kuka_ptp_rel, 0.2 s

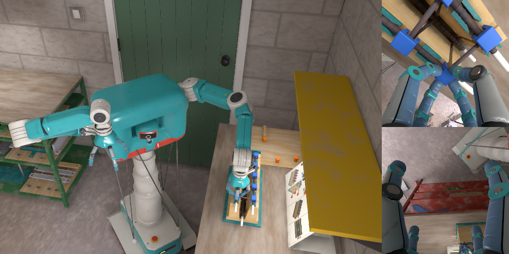R joints 113 83 -69 119 -52 103 157, 323 -267 369, 0 1 -100, 0 100 1, 126, tips 0 -73 123, 72 0 123, 0 72 123, -72 0 123. L joints 103 37 -101 62 -65 77 87, 586 174 153, 1 0 -100, 68 74 1, 17, tips 0 16 123, 16 0 123, 0 -15 123, -15 0 123. Torso joints 392. Base. Camera 1306 -509 1287, -67 41 -62, 52 86 1

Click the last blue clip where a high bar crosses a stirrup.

L: GRIP(20.1)
L: SET_thumb({thumb_x 0.0, thumb_y 5.5, thumb_z 1.3})
L: SET_index({index_x 7.4, index_y 0.0, index_z 2.2})
L: SET_middle({middle_x 0.0, middle_y -7.4, middle_z 2.2})
L: SET_ring({ring_x -8.4, ring_y 0.0, ring_z 2.3})
